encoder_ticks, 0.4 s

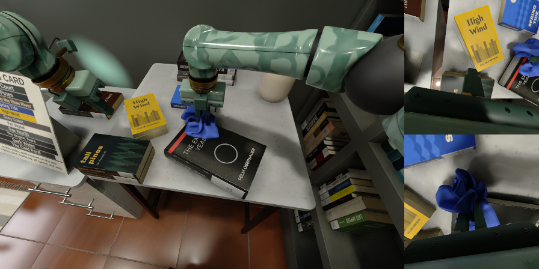R joints 115 -4 -104 66 131 -95 96, 572 62 825, 2 0 -100, 1 -100 0, 11. L joints 123 76 -100 122 116 -86 70, 508 311 884, 29 -20 -94, -5 -98 19, 0. Torso joints 167. Base. Head 9 52. Camera 223 12 1191, 61 9 -78, 15 -99 0
3358,2002,861,2799,3536,968,3145,11,3443,2916,912,3442,3371,1074,2845,0,167,0,0,2048,2146,2635

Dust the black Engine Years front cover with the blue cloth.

3394,2209,840,3089,3495,1007,3203,6,3444,2915,912,3442,3371,1073,2847,0,167,0,0,2048,2145,2635
